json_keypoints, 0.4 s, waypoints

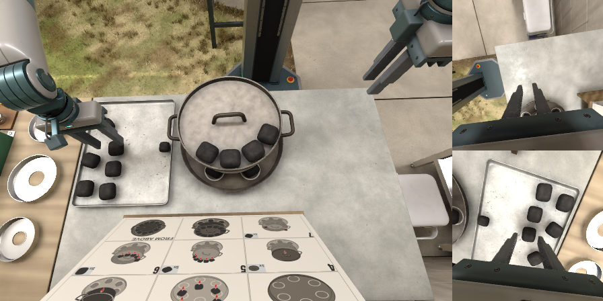R 582 -556 870, -1 1 -100, 14 -99 -1, 55. L 527 114 1026, 0 0 -100, 100 -1 0, 27. Camera 823 -205 1426, -34 -2 -94, 2 100 -3
{"right": {"points": [582.8, -557.3, 990.2, 576.6, -519.1, 870.6, 587.4, -593.5, 869.9]}, "left": {"points": [526.8, 114.2, 1145.7, 550.5, 114.0, 1025.8, 503.8, 114.4, 1025.6]}}

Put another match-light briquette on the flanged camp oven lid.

{"right": {"points": [580.8, -560.5, 945.0, 575.2, -523.0, 825.1, 585.6, -597.5, 824.9]}, "left": {"points": [526.9, 114.6, 1145.6, 550.5, 114.4, 1025.7, 503.9, 114.7, 1025.6]}}
